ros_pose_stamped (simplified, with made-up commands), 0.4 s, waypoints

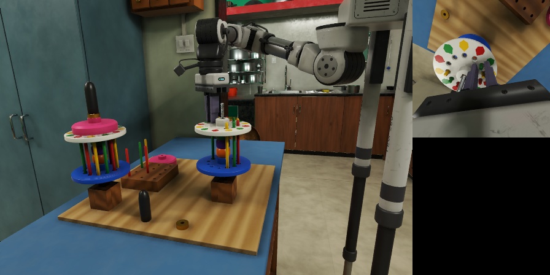R 568 170 1039, 0 1 -100, 70 -71 -1, 16. Base. Camera 351 862 1172, 31 -92 -25, -95 -31 -4
pose: {position: {x: 0.5679, y: 0.1704, z: 1.0388}, orientation: {x: -0.925, y: -0.381, z: -0.003, w: 0.005}}
gripper: {position: 0.0158}
base: {forward: 0.0000, left: 0.0000, turn_left: 0.000}

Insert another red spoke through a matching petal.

pose: {position: {x: 0.5833, y: 0.1717, z: 1.0668}, orientation: {x: -0.921, y: -0.389, z: -0.003, w: 0.005}}
gripper: {position: 0.0238}
